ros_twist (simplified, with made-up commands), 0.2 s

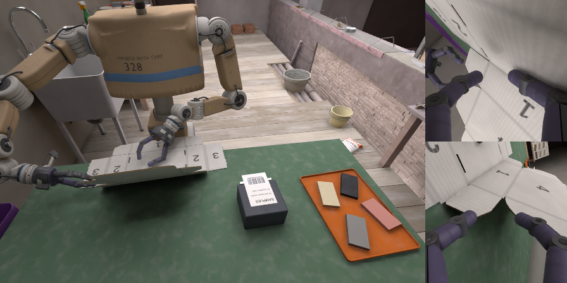R 485 -196 77, -1 93 -36, 35 34 87, 45, tips 0 -32 146, 0 30 146. L 364 -44 30, 64 -63 -44, 21 69 -69, 30, tips 0 22 145, 0 -24 147. Base. Camera 958 189 615, -75 3 -66, 9 99 -5

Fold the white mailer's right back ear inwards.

right_twist: {linear: {x: -0.029, y: -0.001, z: -0.048}, angular: {x: -0.17, y: -1.65, z: 0.74}}
right_gripper: {position: 0.045}
right_thumb: {thumb_x: 0.000, thumb_y: 0.000, thumb_z: 0.000}
right_index: {index_x: 0.000, index_y: 0.000, index_z: 0.000}
left_twist: {linear: {x: 0.000, y: 0.000, z: 0.000}, angular: {x: 0.00, y: 0.00, z: 0.00}}
left_gripper: {position: 0.055}
left_thumb: {thumb_x: 0.000, thumb_y: 0.000, thumb_z: 0.000}
left_index: {index_x: 0.000, index_y: 0.000, index_z: 0.000}
cmd_vel: {linear: {x: 0.000, y: 0.000}, angular: {z: 0.00}}
